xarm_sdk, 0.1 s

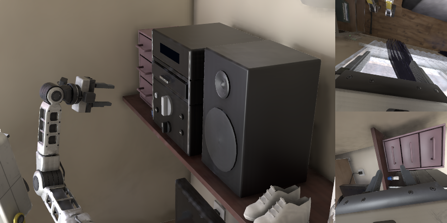R 431 -413 645, 24 -94 -24, 6 -24 97, 50. L 375 222 570, 0 0 -100, 0 100 0, 110. Camera -1048 -1 1208, 85 -36 -38, -39 -92 0
right.set_servo_cartesian([430.6, -413.2, 644.6, 104.1, -0.1, 14.2])
right.set_gripper_position(387)
left.set_servo_cartesian([375.5, 222.0, 570.2, -180.0, 0.1, 180.0])
left.set_gripper_position(850)

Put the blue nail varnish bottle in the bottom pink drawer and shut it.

right.set_servo_cartesian([430.5, -413.2, 654.5, 104.1, 0.0, 14.2])
left.set_servo_cartesian([375.5, 221.9, 580.2, -180.0, 0.1, 180.0])
